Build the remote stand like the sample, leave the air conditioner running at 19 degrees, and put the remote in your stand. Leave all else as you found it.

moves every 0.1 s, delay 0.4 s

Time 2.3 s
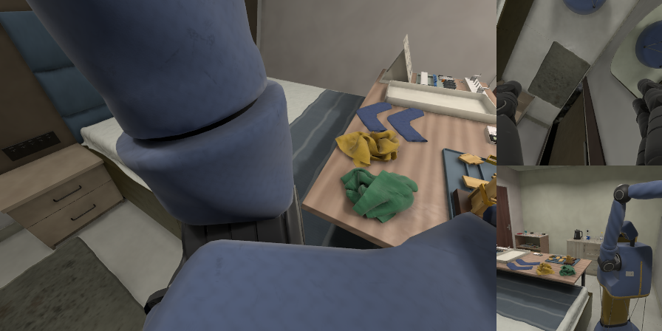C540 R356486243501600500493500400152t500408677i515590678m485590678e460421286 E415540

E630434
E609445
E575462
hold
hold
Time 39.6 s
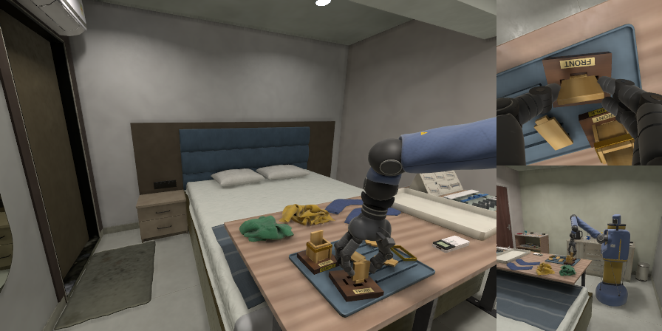C513 R585610381496600506400496502052t500464676i515534678m485544678e659491299 E468513

R500503499
R500504499
R500504498
R499506498
R499506499
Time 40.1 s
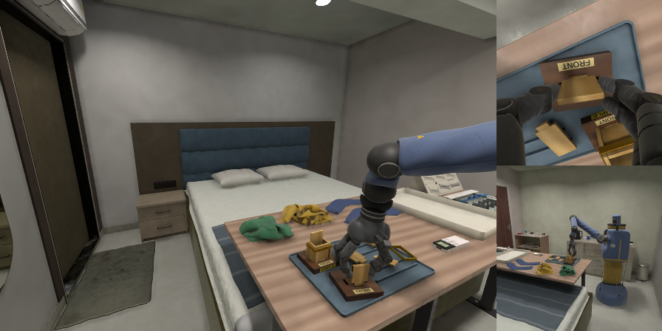C513 R585613382495600504400495506052t500464676i515534678m485544678e660493301 E468513

R500505499
hold
hold
Rt500493500i500513500m500502500
Rt500488500i500514500
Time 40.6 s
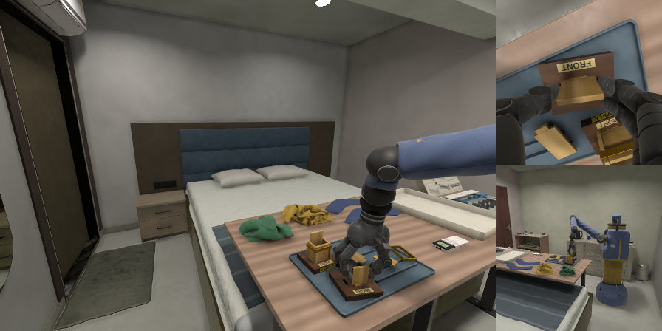C513 R585615382495600505400495506052t500464676i515533678m485544678e660494302 E468513

Rt500483500i500516501
Rt500492500i500510500
R499498498t500500501i500502500m500501500
Rt500504501i500498500
hold
Ri500498500
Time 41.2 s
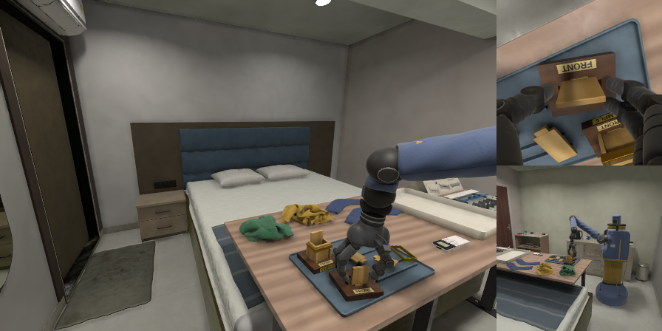C513 R585616382495600504400495506073t500451676i515548678m485546678e660494302 E468513

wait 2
R499485499t500508500i500492500m500492500
R499472499t500512500i500488500m500488500
R499468498500501500500t500512500i500488500m500488500
R499473499t500513500i500488500m500488500
R500482500499502500500t500498500i500487500m500488500
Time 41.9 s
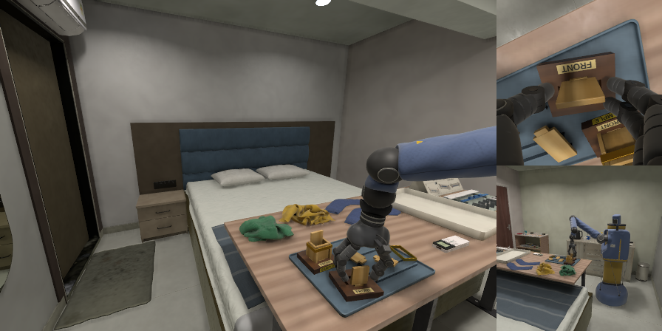C513 R585616381495600504400495506070t500454677i515547678m485546678e660494302 E468513

R500490500499503499500i500487500m500488500
R499496499t500507498i500497499m500498499
R499497499500502500500t500521495i500494497m500494497
R499498499500502500500t500507500i500496500m500496500
R499499499499503500500t500502501i500497501m500498501
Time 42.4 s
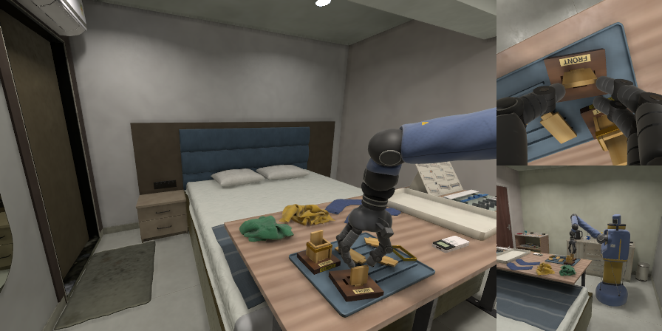C513 R585603382495600504400495508038t500469677i515530678m485529678e658489297 E468513

R499499499t500500502i500498501m500499501
R499498499500502500500t500506499i500496499m500496499
R500498499500502499500t500515494i500489496m500489496
R500499499499503499500t500502500i500498500m500499500
R499499499t500495503i500503502m500503502
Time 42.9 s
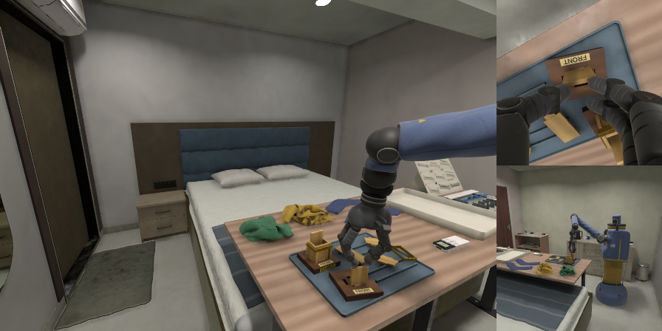C513 R585603382496600503401496512023t500476676i515521678m485521677e657488298 E468513

R499499499500502500500i500506502
R500498499500503500500t500496501e498499501
R500499499t500499500
R499501499500501500500
R499505499
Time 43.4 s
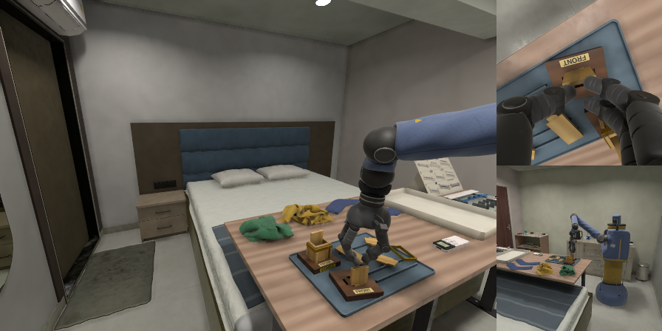C513 R585603382497600502401497516012t500482675i515517677m485518677e657487300 E468513

R499507499
R499508498
R499510498
R499511498
R499512499t500498501i500502501
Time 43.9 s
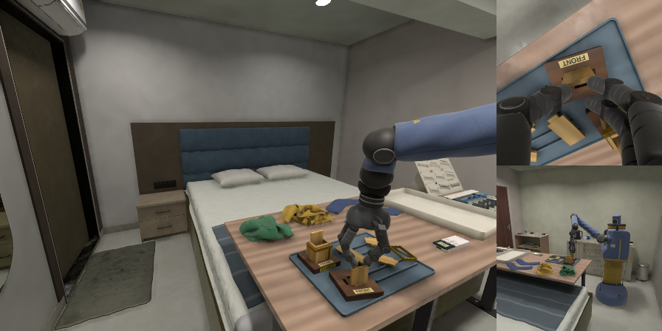C513 R585604382497600502402497519019t500479677i515520678m485520678e656487300 E468513

R499514499t500496502i500501501
Rt500496503
R500513498t500495503i500501502
R500507498t500495504
R499502498t500494504
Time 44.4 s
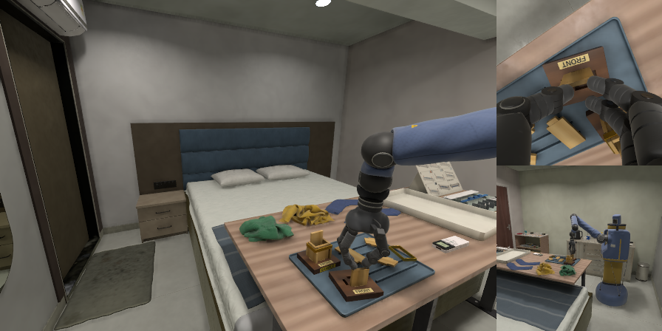C512 R585606383498600502402498519016t500481675i515520677m485520678e657489303 E468513

R499501499t500493504i500501502
hold
Rt500492503
hold
R500503498t500492503
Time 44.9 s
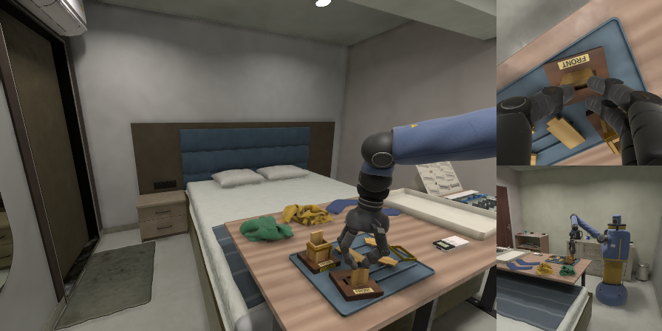C513 R585606382498600502402498519016t500481676i515520678m485520678e657488302 E468513

R500506498i500502500
R501510498t500491503
R501515498
R500518498t500490503
R500518498t500489504
R500517498
R500510498t500489504
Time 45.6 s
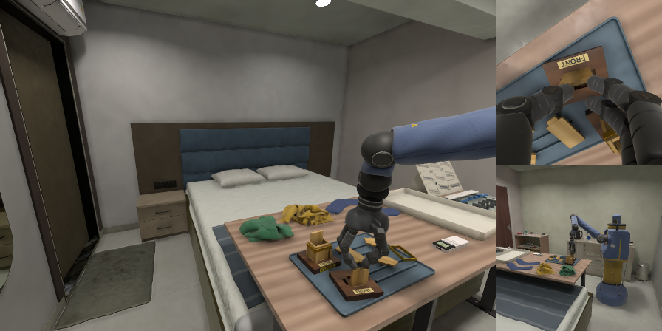C513 R585606383498600502402498519017t500481676i515520678m485520678e657488302 E468513

R500503498t500488505
R500502499
R500502498t500488504i500501501
Ri500499500
Rt500491503
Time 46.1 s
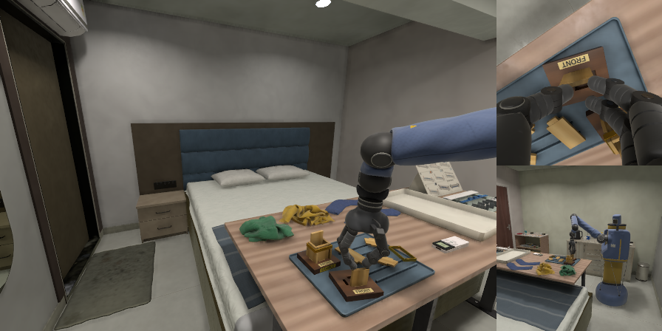C512 R585606383498600502402498519017t500481675i515521678m485520678e657489303 E468513

R500503498t500488502i500503499m500504500
R500499498t500478501i500512499m500513500
R500495498t500468500i500520500m500520500
R500491499t500480498i500517500m500517500
R500487499t500498498
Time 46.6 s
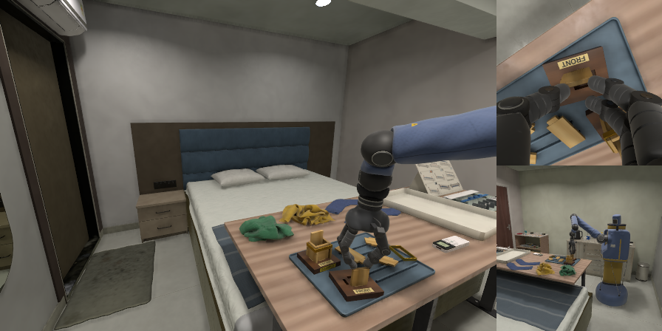C513 R585605382498600502402498519022t500476677i515521679m485520678e657488302 E468513

R500483502500499500500t500508499
R501480509500497500500
R503483524500492500500t500504500
R506489538500488499500t500502500e483491524
R507495548499485499500e479492533
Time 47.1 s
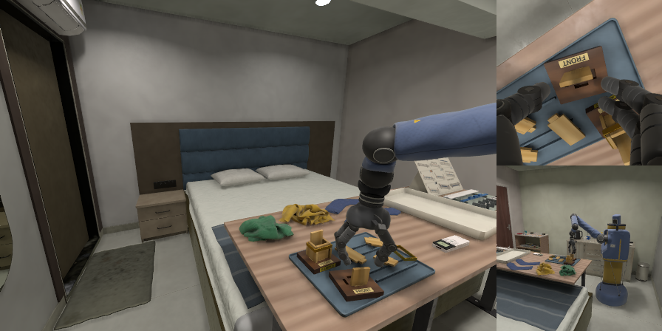C513 R585602382497600502402497519068t500449677i515540678m485540678e656487300 E468513

R507499551500484500500e479495536
R508504552500484500500e480499538
R509509550500484499500
R509517549501484499500
R507524545501486500500
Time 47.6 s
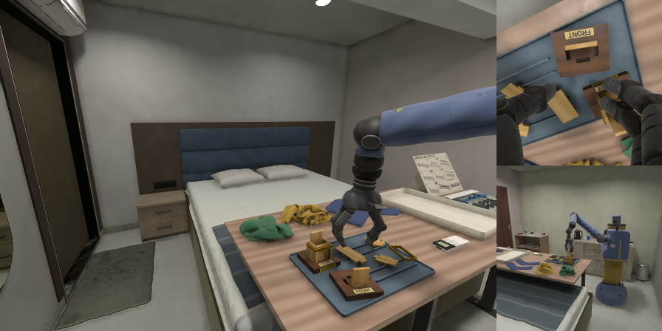C513 R587595398498600500400498503062t500456677i515541678m485541678e649482308 E468513

R506532532501490500500
R503535518501494500500
R501530506
R500523500
R500514498
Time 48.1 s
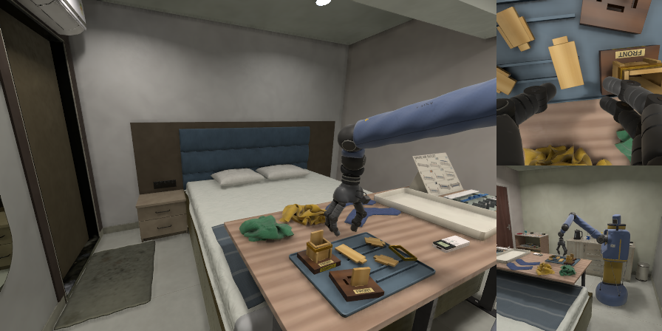C513 R591603425498600498404497474062t500457677i515541678m485541678e636482329 E468513

R500507499
hold
hold
hold
R499500498
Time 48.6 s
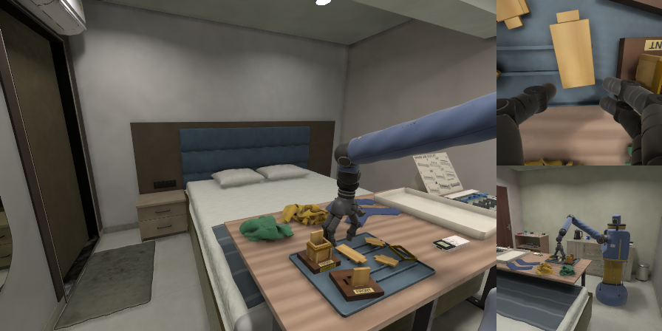C513 R592618430498600498405497469062t500457677i515541678m485541678e637490337 E468513

R500502498
R500504498
R500506499501500499500
R500508499
R499508498
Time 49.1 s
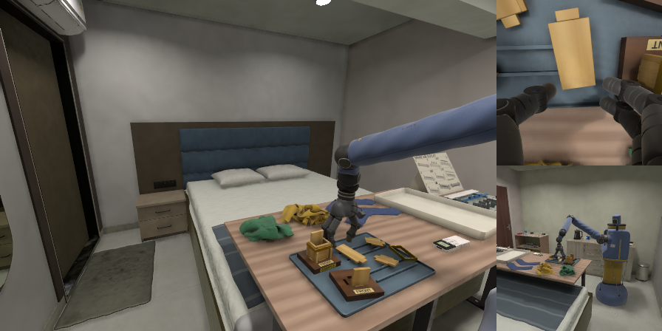C513 R592619430498600498405497469062t500457677i515541678m485541678e637491337 E468513

R500507498
R500505499
R500503499
hold
R499499499
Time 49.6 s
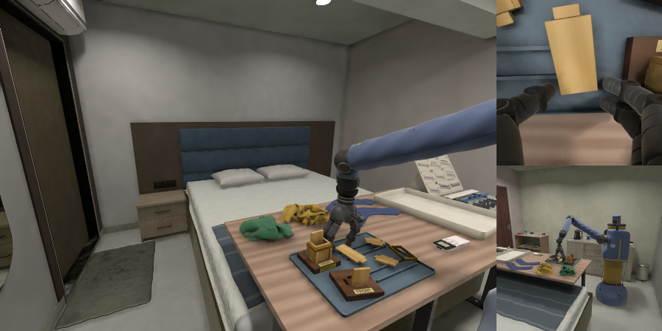C513 R592624430498600499405498469062t500457677i515541678m485541678e638493338 E468513

hold
hold
Rt500499500i500489500m500503500
Rt500514499
Rt500515499m500503500
hold
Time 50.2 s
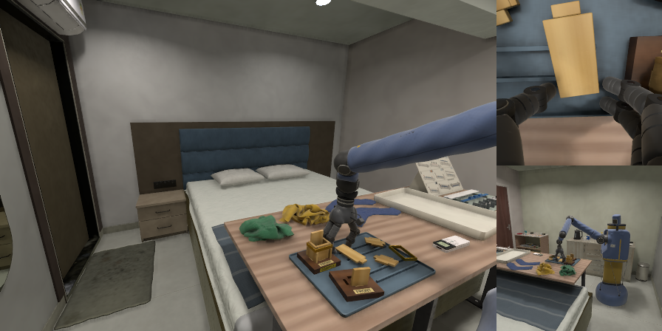C513 R592625430499600499405498469062t500457677i515541678m485541678e638494339 E468513

Ri500494499
Ri500489498
Ri500484497
Ri500483496
Ri500483496
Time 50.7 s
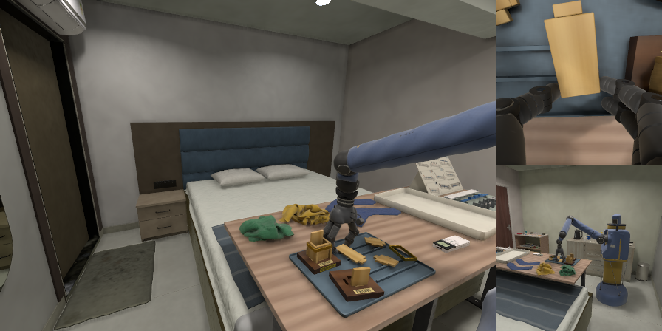C513 R592625430499600499405498469052t500465677i515535679m485544678e638494339 E468513

Ri500483496
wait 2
R500496499
R500491499
R500485498504500502500e509499488
R500481498508501504500e518501478
R501482498511502505500e523500470
R501485498513502506500e521498468
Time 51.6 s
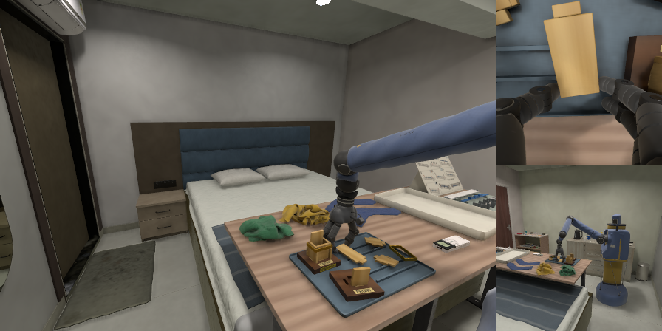C513 R592625430499600499405498469053t500463677i515533679m485544678e638494339 E468513

R500488498514502506500e519495466
R500488498515502506500e516494465
R500486498517502508500e516493460
R500484498520502510500e515491455
R501483498522502510500e514491454
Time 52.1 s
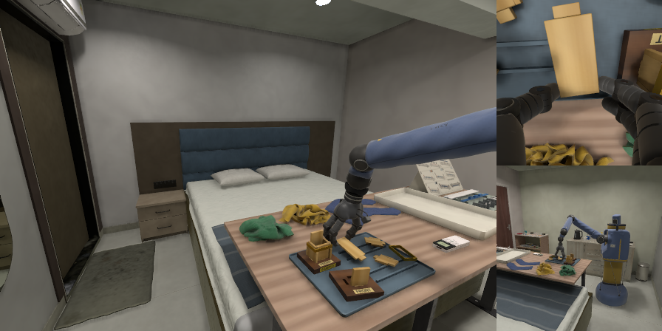C513 R592617430490598516405495471053t500463677i515533679m485544678e646491326 E468513

R501481498525503512500e512492455
R501480498527503514500e511495459
R501484497522503512500e519512468
R501492497515502508500e524525479
R500498499508500504500
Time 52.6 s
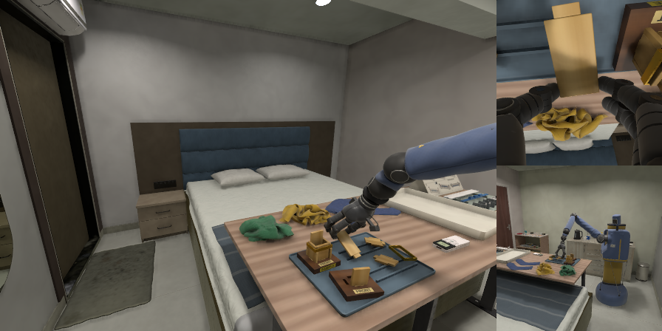C513 R592610431477584549404490472053t500463677i515533679m485544678e653485304 E468513

R500501500504500502500
hold
R499499499
hold
hold
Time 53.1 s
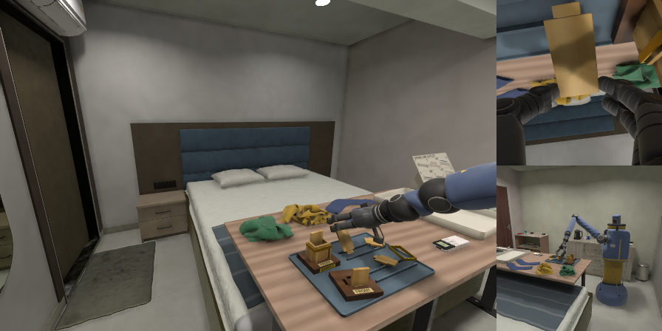C513 R591605431467562571406483472053t500463677i515533679m485544678e661489289 E468513

R499501500498500499500
R498504501496500498500
R498506500497500498500
R499507499
R500504497
R501501496499500500500
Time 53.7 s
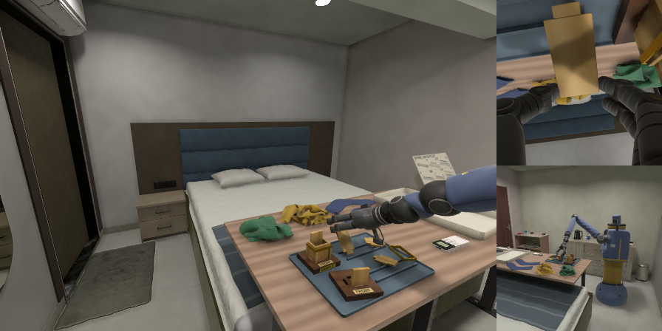C513 R591606432468562571406483472053t500463677i515533679m485544678e661490289 E468513

R501496494494500497500
R501492494488500494500
R501490493483500492500
R501491492481500492500e467468520
R503491491479500491500e467472524
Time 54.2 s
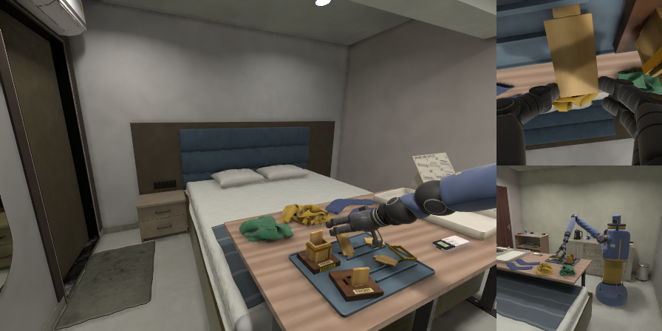C513 R591609431469565569405483473053t500463677i515533679m485544678e661490291 E468513

R503492490477500490500e476487529
R504494488475500489500e485501537
R504496487474500489500e486509546
R504497488475501490500e483509549
R503499488477501490500e478508551
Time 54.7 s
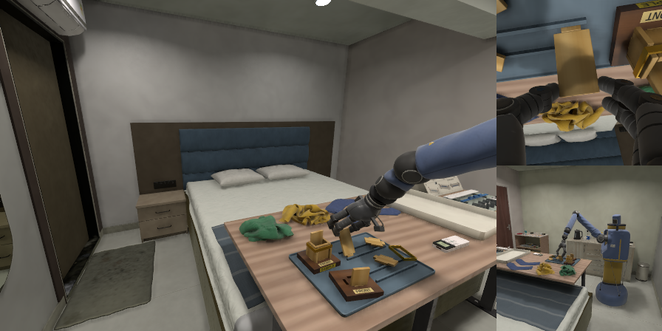C513 R593606427479586546403489477053t500463677i515533679m485544678e646474298 E468513

R502498489479500491500e474506548
R500495493487500495500e481503531
R500490495495500498500e490499512
R500481491500501499500
R497476485502503500500
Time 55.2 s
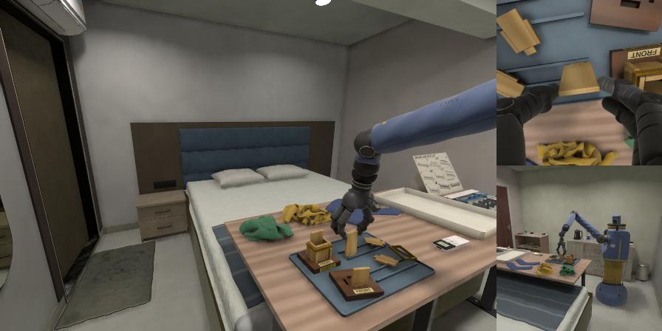C513 R597604420497600505402498480053t500463677i515533679m485544678e637476318 E468513

R494477475503506501500
R492482465505509501500
R491486460506510501500
R490487458506511502500
R488490462505510502500e522506463
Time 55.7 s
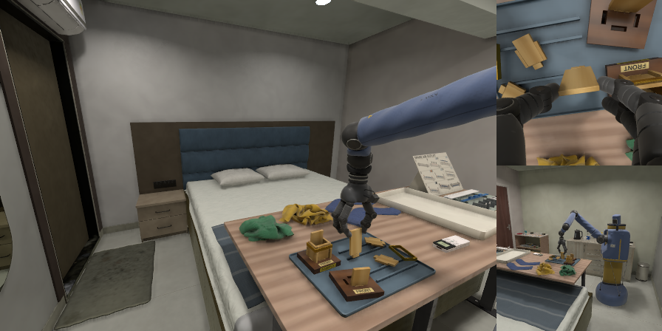C513 R597599416502600495402501481053t500463677i515533679m485544678e634474320 E468513

R485497470503507502500e515506476
R483505480502504501500e510507491
R483511490500502501500
R485513496
R490509498
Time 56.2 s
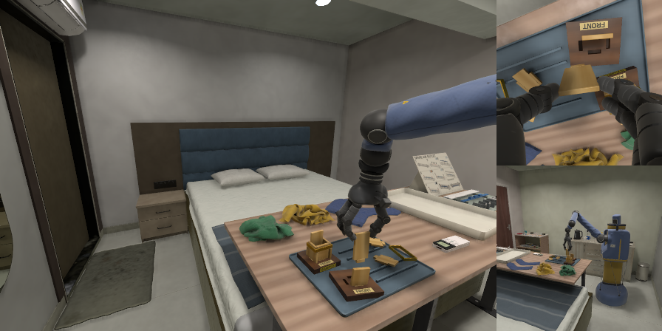C513 R592591396499600506400499500053t500463677i515533679m485544678e647475299 E468513

R494503497
R497499497
hold
hold
R500500499502500501500
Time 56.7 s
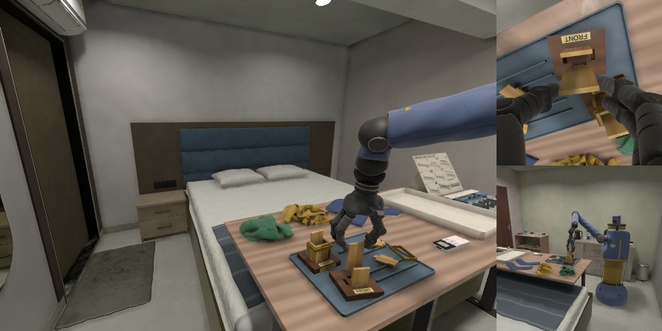C513 R584596390499600507400498505053t500463677i515533679m485544678e649478299 E468513

R500501497503500501500
R501501496502500501500
R501502497501500501500
R500503498
R499503499
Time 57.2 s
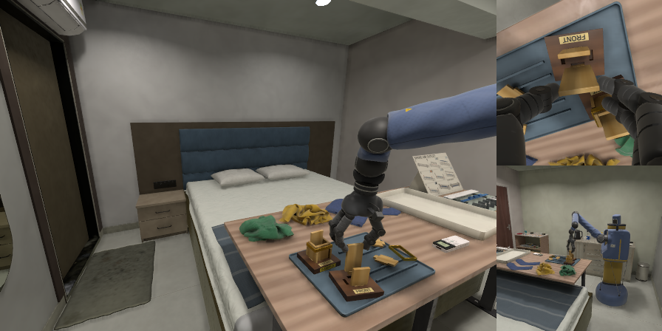C513 R584597390498600508400498504053t500463677i515533679m485544678e650479299 E468513

R499503499
R500503499
R500503498
R500504498501500500500
R500505499
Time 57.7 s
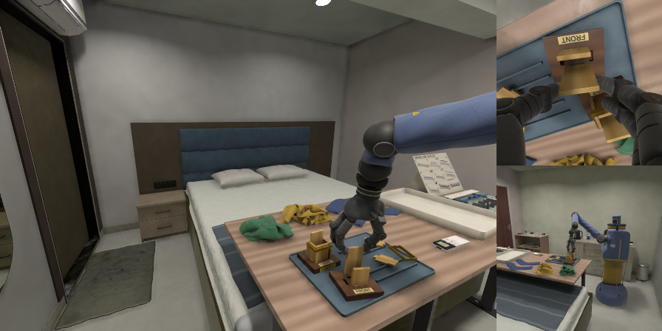C513 R584599390496599510400496504053t500463677i515533679m485544678e652481298 E468513

R500506499
hold
hold
hold
Rt500487500i500513500m500502500
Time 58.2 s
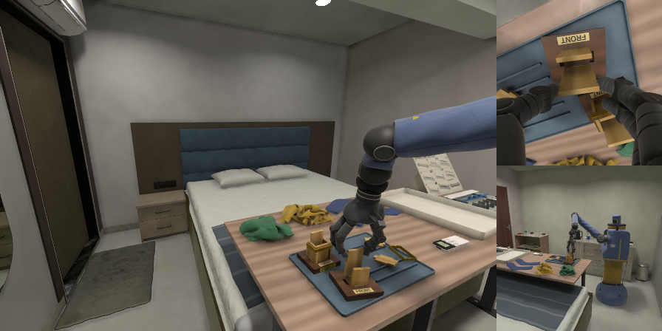C513 R584601390496599511400496504053t500463677i515532678m485544678e653482299 E468513

Rt500481499
R499502499t500480499i500514501
R499499499t500495499i500510500
Rt500506500i500503500
Rt500509500i500499499
hold
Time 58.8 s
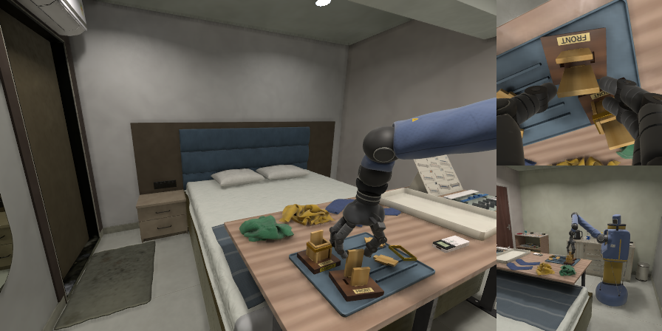C513 R584602390497599511400496504067t500453677i515539678m485545678e654483299 E468513

Rt500503500i500498500
hold
Rt500501500
hold
hold
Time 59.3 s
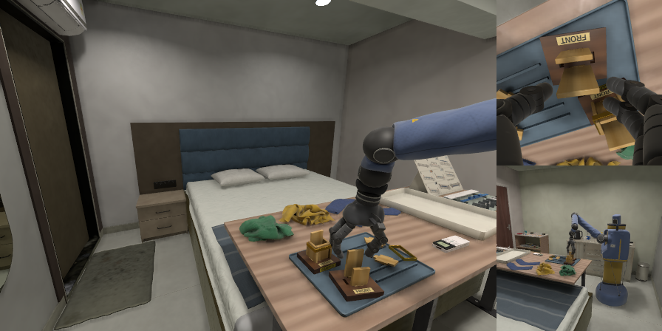C513 R584603390496599511400496504070t500453677i515545678m485546678e654483299 E468513

R499490499t500508500i500492500m500492500
R499482499t500512500i500488500m500488500
R500480498t500512500i500488500m500488500
R500483498499501500500t500504500i500488500m500488500
R500488499498502500500t500496500i500488500m500488500
R499493500498503500500t500495500i500488500m500487500
R499496500499503500500t500506499i500499499m500499499
R500498499499503500500t500517497i500496498m500496498
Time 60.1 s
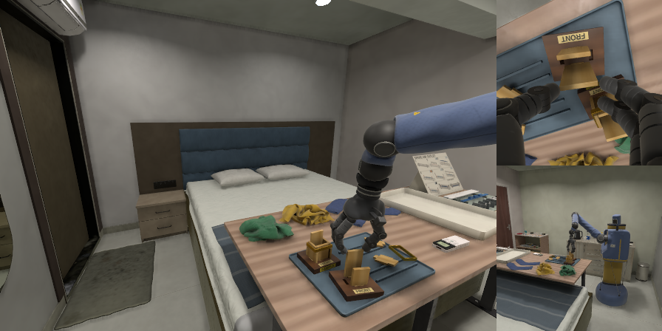C513 R584597390496599511400496504049t500463677i515535678m485536678e653481297 E468513

R500498498499503500500t500507500i500497500m500497500
R499498499499502500500t500509501
R499499499499502500500t500502501
R499499499498503500500t500504500
R500499499498503500500t500504499i500496499m500496499
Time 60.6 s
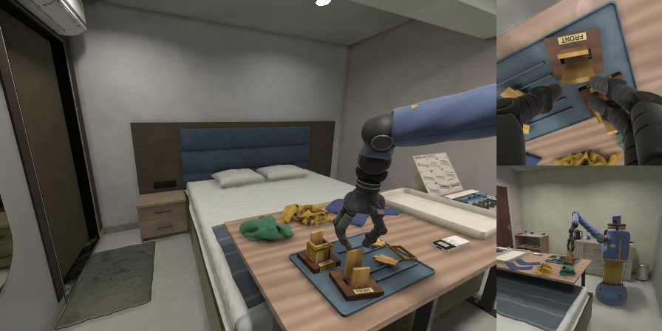C513 R584594390497600509401496509033t500469676i515524677m485524677e651479297 E468513

R500498499499502500500t500511496i500491497m500491497
R500498499499502500500t500502500i500499500m500498500
R499498499499503500500i500503501m500503501
R499499499499503500500
R500499499499502500500
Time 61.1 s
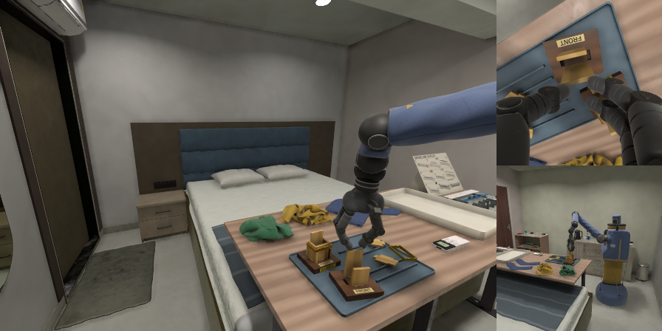C513 R584594390497600506401496514022t500476676i515520678m485521678e650478299 E468513

R500501499e499500503
R499504499500501500500i500501500
R499507498
R499508498
R499510498t500499501
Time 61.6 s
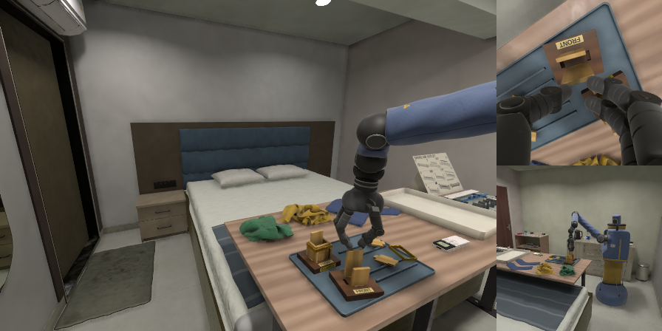C513 R584594390498600504402497519018t500479676i515519678m485519678e649478300 E468513

R499511499
R499511499
R499513499t500499501i500499500m500499499
R500513499t500501500i500498500m500496499
R500512499t500502500i500497500m500495499
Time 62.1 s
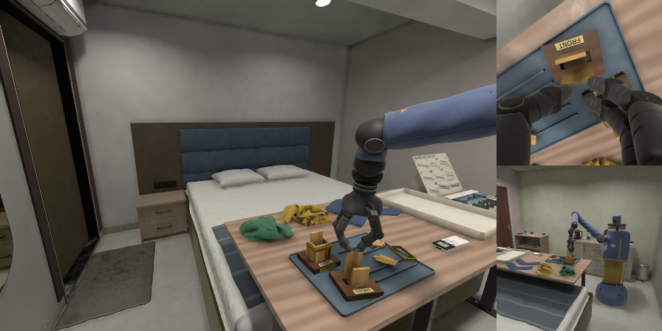C513 R584597390498600504402497520018t500479675i515519678m485520678e649479302 E468513

R500504499t500500501
R500497498
R499496498t500496503i500503502m500501500
R499496498i500504502
Rt500496502m500503500
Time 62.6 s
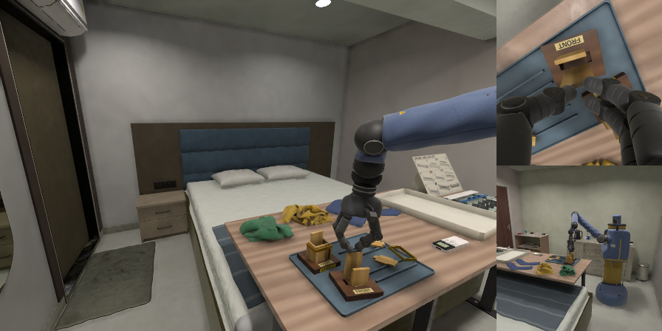C512 R584598391498600503402498520006t500486672i515514675m485517677e649479304 E468513

Rt500493502i500505501m500504501
Rt500494502i500504501
R498497497t500495502
R496495494t500496502
R488496484t500498501
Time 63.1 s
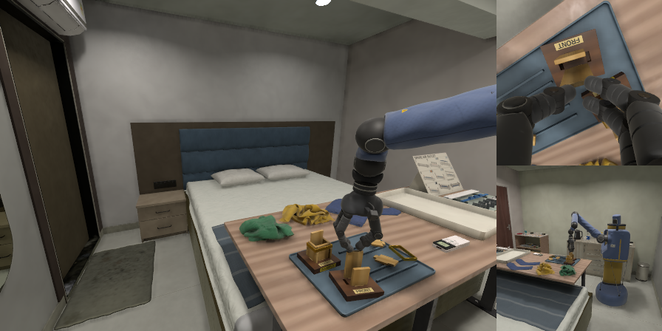C513 R584597390498600504402497520010t500484675i515516677m485516677e649479302 E468513

R481499474t500501500
R481507476
R486515485e504507507
R493520494e504510510
R499519498e505512509
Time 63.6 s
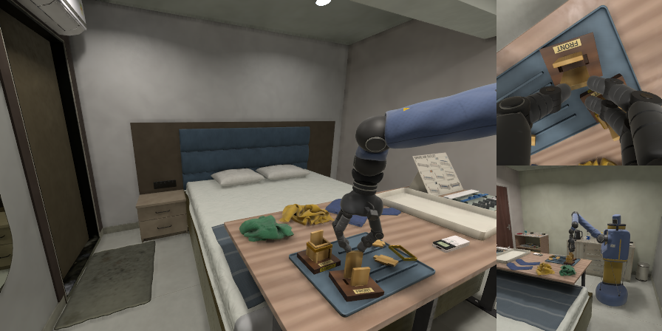C513 R581596387498600504402497520020t500477677i515520678m485519678e650479300 E468513

R501514499e506511507
R500508498e505507505
R499507498e503506505
R499507499
R499502499t500497501
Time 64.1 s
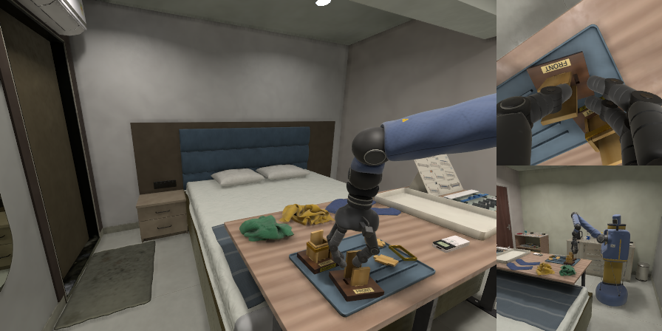C513 R576604380498600504402497520019t500478677i515520678m485519678e651481303 E468513

R499496499t500496502
R499495499t500496502
hold
Rt500500499
Rt500501499
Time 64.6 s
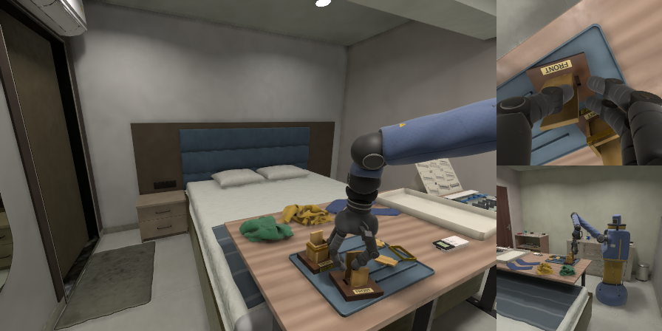C513 R576606380499600504402498520016t500481675i515520678m485519678e651482305 E468513

R500497499t500497499i500504500m500505500
R500493499t500488500i500513500m500513500
R500488499t500486500i500515500m500515500
R500479499500499500500
R501473501500498501500t500495500
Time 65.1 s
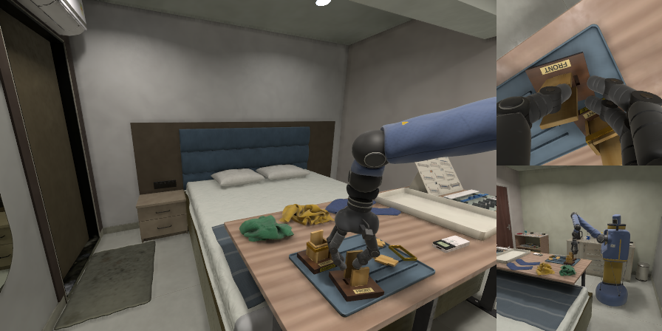C513 R576605380498600504402497520019t500478676i515520678m485519678e651482303 E468513

R508477509500494501500
R516485518501489501500
R525495530501483502500e503503501
R532501539502478503500e503506506
R537505544503475503500e503508511
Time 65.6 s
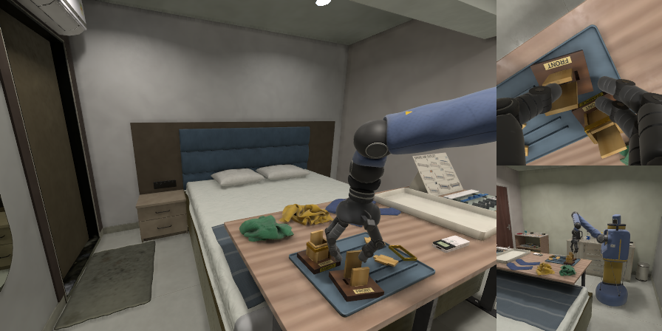C513 R576597380497600504402496518048t500464676i515535678m485535678e651479299 E468513

R538506546504474503500e502509515
R538509547505473503500e500509519
R538512546506473503500e499510522
R538515546507474503500e498512525
R538517546507474503500
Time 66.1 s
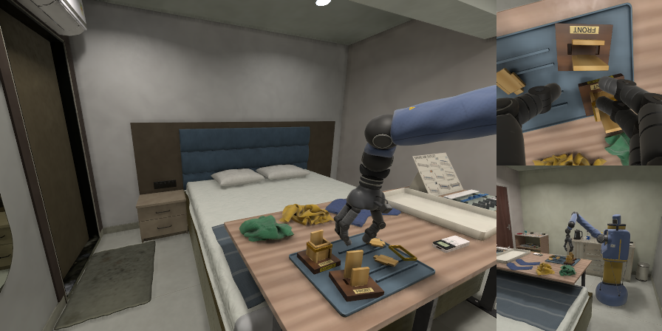C513 R590595398490599504402491484050t500463676i515536678m485535678e651480300 E468513

R538519546507474503500
R536521544508475502500
R530520536507480502500
R522518526506485501500
R512517515504491500500
